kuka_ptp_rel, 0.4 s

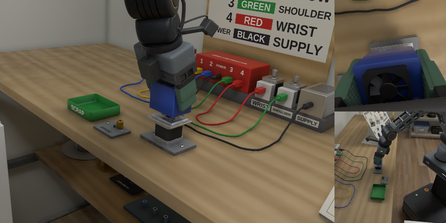R joints 12 27 98 -12 36 31, 580 -132 978, 31 -19 -93, -57 -82 -3, 63. Torso joints 486. Camera -60 -227 1193, 92 15 -36, 18 -98 7

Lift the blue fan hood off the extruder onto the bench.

PTP_REL {A1 1.03, A2 -3.71, A3 -3.52, A4 2.13, A5 6.96, A6 -3.44}
GRIP(51.0)
